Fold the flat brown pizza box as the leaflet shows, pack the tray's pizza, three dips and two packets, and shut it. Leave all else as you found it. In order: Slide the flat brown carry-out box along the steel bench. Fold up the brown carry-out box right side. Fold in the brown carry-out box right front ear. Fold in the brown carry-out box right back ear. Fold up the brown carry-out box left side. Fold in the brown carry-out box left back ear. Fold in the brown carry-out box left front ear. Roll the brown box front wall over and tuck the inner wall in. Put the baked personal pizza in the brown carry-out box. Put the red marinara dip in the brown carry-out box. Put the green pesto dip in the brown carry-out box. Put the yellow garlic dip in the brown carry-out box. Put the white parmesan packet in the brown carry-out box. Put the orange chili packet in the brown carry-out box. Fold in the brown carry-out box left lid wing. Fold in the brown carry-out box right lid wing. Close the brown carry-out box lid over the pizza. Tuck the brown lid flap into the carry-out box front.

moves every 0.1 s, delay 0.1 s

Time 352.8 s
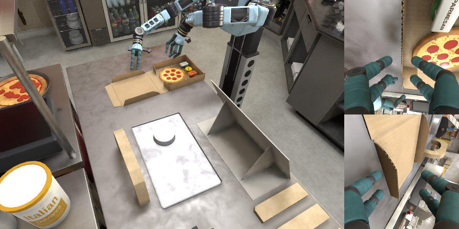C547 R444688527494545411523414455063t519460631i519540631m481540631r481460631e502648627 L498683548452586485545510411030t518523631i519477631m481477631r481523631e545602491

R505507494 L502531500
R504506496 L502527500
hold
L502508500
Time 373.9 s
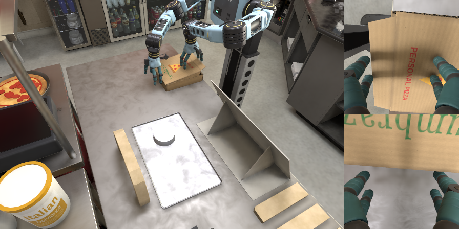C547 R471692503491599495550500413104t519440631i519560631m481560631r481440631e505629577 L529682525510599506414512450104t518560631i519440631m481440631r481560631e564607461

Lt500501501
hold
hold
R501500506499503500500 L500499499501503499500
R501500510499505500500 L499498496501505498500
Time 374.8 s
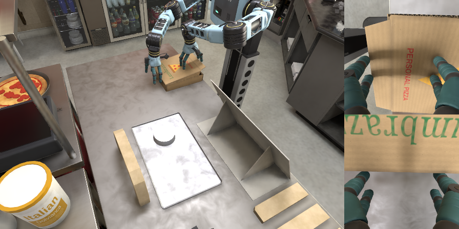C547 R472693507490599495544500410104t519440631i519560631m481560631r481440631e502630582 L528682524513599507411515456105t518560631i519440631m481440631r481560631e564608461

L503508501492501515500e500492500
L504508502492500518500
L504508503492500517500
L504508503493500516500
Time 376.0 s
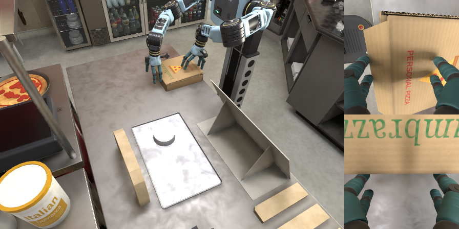C547 R472693508490599496541500409104t519440631i519560631m481560631r481440631e502631583 L530690525475596489413472460107t518560631i519437630m481437630r481560631e561608463

L488490494497500505500i500503501m500503502
L487486494498500505500i500506502m500506503
Ri500500499 L488484494499500502500i500509503m500509503
L489483495i500512504m500512504
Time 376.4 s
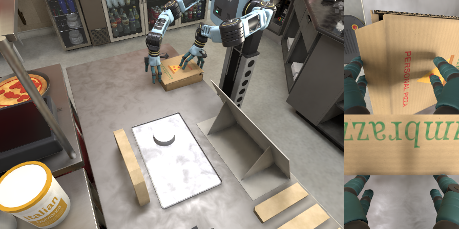C547 R471693508490599496541500409104t518440631i519560631m481560631r481440631e502631583 L527688523471595487414468461112t518560631i519432628m481431629r481560631e562606463

L489484494500499498500i500514504m500514504
Rt501500501 L488486495501500496500i500513504m500514504
L489492495503500493500i500512503m500512503
Ri500501500 L491496496504500491500
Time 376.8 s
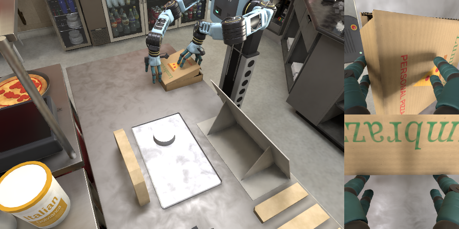C547 R471693508490599496541500409104t518439631i519560631m481560631r481440631e502631583 L524683522472595487413469460106t518560631i519439631m481439631r481560631e563603462

L494500497505500490500
Rt500501500 L495502498506500489500i500505501
Ri500501500 L496504498507500486500i500503501m500504501
L496507498508500484500t500500501i500502501m500503501
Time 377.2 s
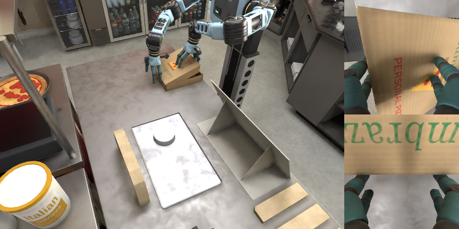C547 R471693508490599496541500409104t519439632i519560631m481560631r481440631e502631583 L522683521484598493410482459101t518561630i519444632m481443632r481561631e564604461

L496507498507500485500t500499501m500502500
L496504499i500502500m500502500r500498500
Ri500501500 L496499499500499501500i500502501r500498501
L496495499495499510500i500503501m500504501e501491499
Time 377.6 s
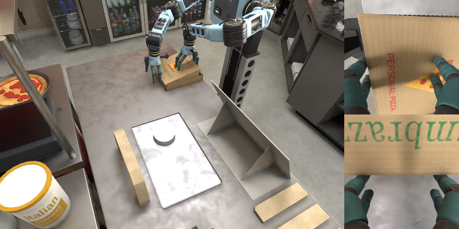C547 R471693508490599496541500409104t518440631i519560631m481560631r481440631e502631583 L521684520497600498409497459104t518560631i519441632m481440631r481561631e563606461

L497494499493500515500i500504501e501489500
Rt501501499 L498494500493500515500e500491501
L499499500i500507501r500501500e500495500
L498504499498500504500i500509502m500509503
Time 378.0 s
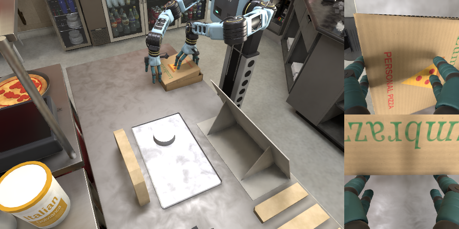C547 R471693508490599496541500409104t518440631i519560631m481560631r481440631e502631583 L520683520484598493410483459108t518560631i519436630m481436630r481559632e564603461

L498507499500500500500m500510503
L498508499501500497500i500510503m500511503
L499506500502499496500i500511503m500512503
Rt501500501 L500505501503499494500i500512503m500512503
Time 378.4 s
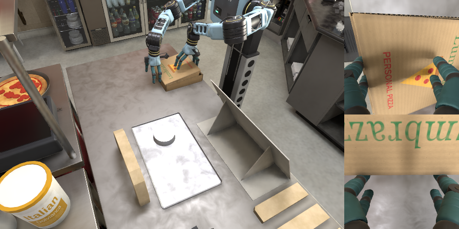C547 R471693508490599496541500409104t518440630i519560631m481560631r481440631e502631583 L520685520483598492410481460108t518560631i519436630m481436630r481560631e563604462

L504504502504500492500m500513503
Rt501500501 L506504504505500490500i500512503
L505504503506500488500
Rt501500500 L502505502507500487500m500509502
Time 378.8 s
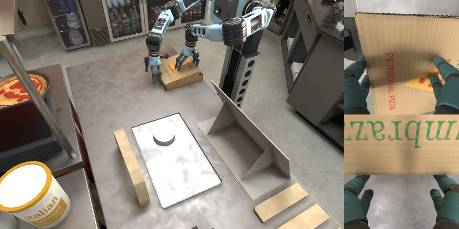C547 R471693508490599496541500409104t519440631i519560631m481560631r481440631e502631583 L522687521491599496409490459103t518560631i519441631m481441631r481561631e563605462

L501505501506500489500i500506501r500498500
Lm500505501r500497500
Li500501500m500502500
Ri500500499 Li500495499m500495499r500499500
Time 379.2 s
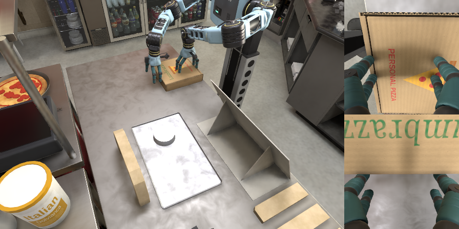C547 R472693508490599496541500409105t519440631i519560631m481560631r481440631e502631583 L522688521503600502409503459097t519561631i519448633m481448633r481561631e563607462

Li500493498m500492498
Rt499500500 Li500493499r500499501
R499489500 L501491501m500495499
R494470497 L501475500499500501500
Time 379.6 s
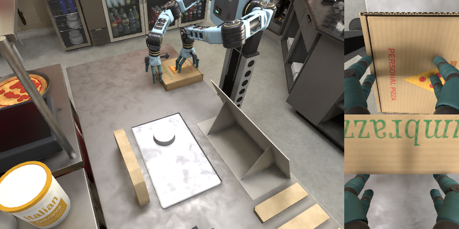C547 R472693508490599496541500409104t519440631i519560631m481560631r481440631e501630583 L522688521503600502409504459103t519561631i519441632m481442631r481561631e563607462

R491455504500498500500 L504462495499498502500
R493451518500495500500i500500501 L509459486499494502500
R498456539501492499500 L515463474499489501500e529480481
R503463559501488499500e471494561 L520469462499484501500r500501500e540483476
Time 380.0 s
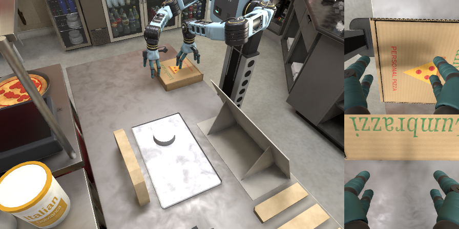C547 R469680510490599495544500410105t519440631i519561631m481560631r481440631e497626589 L524677518501600501411502455105t519560631i519440632m481440631r481560631e568601457

R506467574501485498500e474495574 L524473454499481500500e550487475
R509470581502483498500 L526475450499479500500e555491475
R510471583502483498500 L528476449499479500500
R511471583503483498500 L528476448499479500500
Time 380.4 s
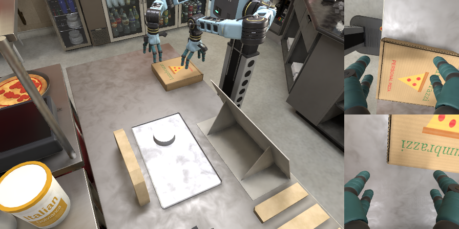C547 R471670530492599494557500418105t519440631i519560631m481560631r481440631e491625608 L529669505500600501420500440105t519560631i519440632m481440631r481561631e581598450

R509476569503486498500 L524480456499482499500
R507485545 L515487472
R503494522502496498500
R501499507
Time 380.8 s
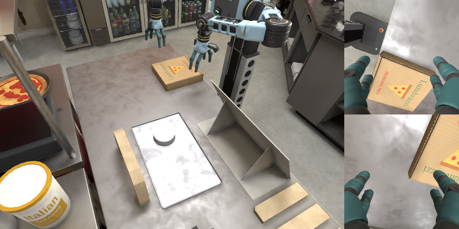C547 R475662553493600494569501428104t519440631i519560631m481560631r481440631e491622631 L537662490499600501434500425105t519560631i519440632m481440631r481561631e599598445

hold
hold
hold
hold
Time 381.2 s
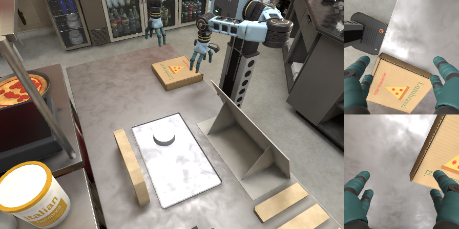C547 R475662554495600495570500429104t519440631i519560631m481560631r481440631e491622631 L537662489500600500435500424105t519560631i519440632m481440631r481561631e599598445

hold
hold
hold
L501500501
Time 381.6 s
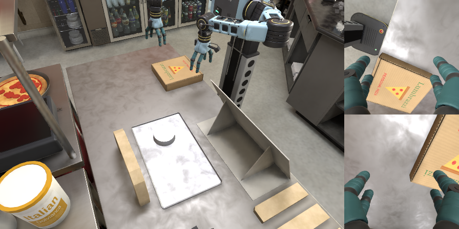C547 R475662554495600495570500428104t519440631i519560631m481560631r481440631e491622631 L537662489500600500435500424105t519560631i519440632m481440631r481561631e599598445

hold
hold
hold
hold
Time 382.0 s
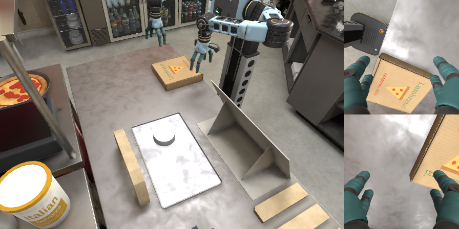C547 R475662554495600495570500428104t519440631i519560631m481560631r481440631e491622631 L537662489500600500435500424105t519560631i519440632m481440631r481561631e599598445

hold
hold
hold
hold
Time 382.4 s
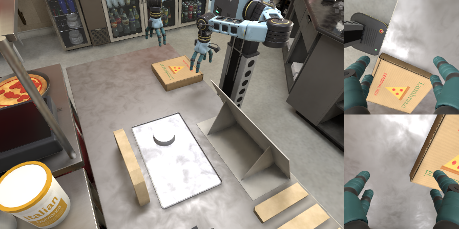C547 R475662554495600495570500428104t519440631i519560631m481560631r481440631e491622631 L537662489500600500435500424105t519560631i519440632m481440631r481561631e599598445

done
